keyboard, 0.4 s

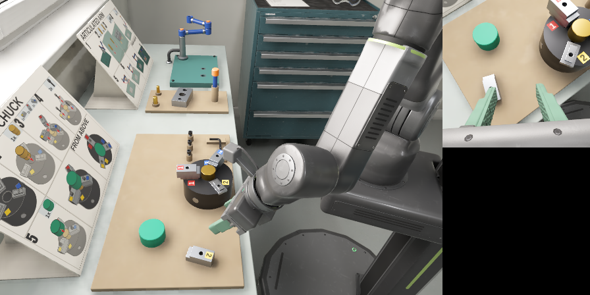R 24 490 379, -46 84 27, 48 -2 88, 54. Base. Camera 602, 2 64 77, 100 -4 0

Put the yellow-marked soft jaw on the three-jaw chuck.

> a4 f24 s40 i1 q11 j4
